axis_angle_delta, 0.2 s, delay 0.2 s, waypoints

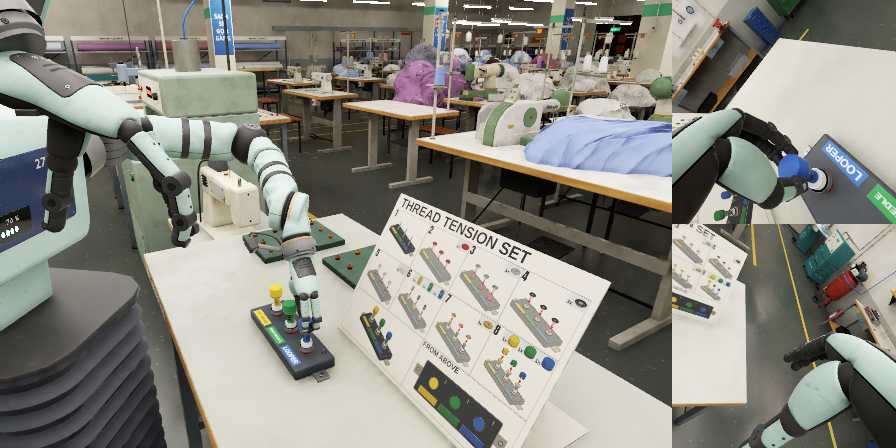R 468 -310 1224, 0 0 -100, 100 0 0, 81, tips 13 -10 103, 18 89 104, 3 90 105. L 503 89 882, 1 -1 -100, -54 84 -1, 18, tips 12 -24 104, 20 -55 105, 4 -54 105. Base. Camera 664 -575 1336, -14 92 -37, 99 15 -1

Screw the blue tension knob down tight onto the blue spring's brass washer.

right position: -0.1 0.0 0.1; rotation: -0.86 0.49 -0.15 0.1
left position: 0.1 0.0 0.1; rotation: -0.02 0.01 -1.00 23.5; gripper: 0.4; thumb: 0.1 -1.0 -0.3; index: -0.1 0.6 -0.2; middle: 0.1 0.7 -0.3
base: 0.0 0.0 0.1
